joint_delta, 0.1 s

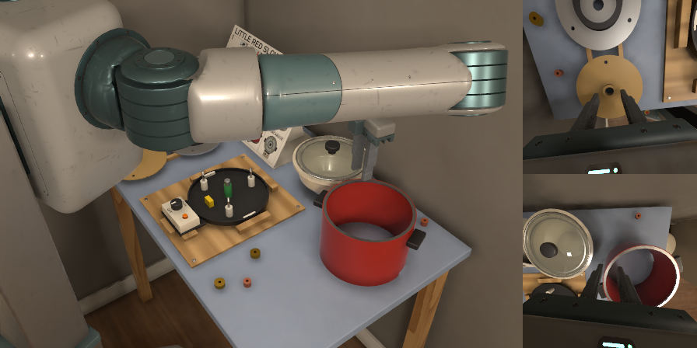R joints 87 46 -115 98 -95 64 -97, 594 -302 180, -1 0 -100, -50 -87 0, 33. L joints 12 48 -33 112 46 -93 20, 443 354 66, 0 0 -100, -31 -95 0, 50. Torso joints 885. Base. Camera -306 -674 961, 62 46 -64, 58 -81 -2

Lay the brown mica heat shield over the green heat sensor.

R500513497393546491326500 B500500500
